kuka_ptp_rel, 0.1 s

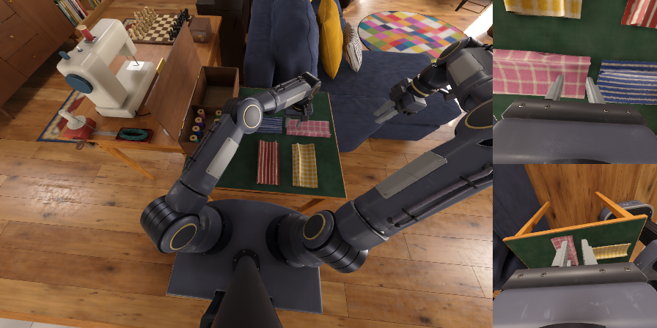R joints 25 30 0 63 -7 83 -110, 503 -442 183, 1 21 -98, -100 7 0, 26. L joints -31 85 16 31 -34 79 45, 572 -165 18, 0 0 -100, -1 100 0, 44. Torso joints 404. Base. Head 6 64. Camera 35 4 656, 43 5 -90, 10 -99 0

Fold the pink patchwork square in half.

L: PTP_REL {A1 0.03, A2 0.13, A3 -0.03, A4 0.01, A5 0.00, A6 -0.15, A7 0.01}
